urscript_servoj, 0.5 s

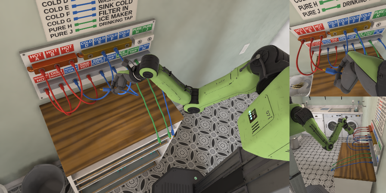R joints 22 8 113 -102 92, 576 -203 1163, 48 49 -73, 26 -87 -41, 0, tips 17 37 106, 19 53 108, 6 45 63, -10 43 56. Torso joints 920. Base. Camera 492 350 1904, -6 -60 -80, -99 -8 13
servoj([0.3814, 0.1418, 1.9770, -1.7878, 1.6021])
rq_move(255)
set_thumb([0.017, 0.037, 0.106])
set_index([0.019, 0.053, 0.108])
set_middle([0.006, 0.045, 0.063])
set_ring([-0.010, 0.043, 0.056])
set_torso([0.920])
set_base([0.000, 0.000, 0.0000])

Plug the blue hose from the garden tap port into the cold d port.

servoj([0.6059, 0.1850, 1.6735, -1.8641, 2.1661])
set_thumb([0.022, 0.061, 0.088])
set_index([0.025, 0.030, 0.089])
set_middle([0.006, 0.044, 0.063])
set_base([0.000, 0.000, 0.0002])
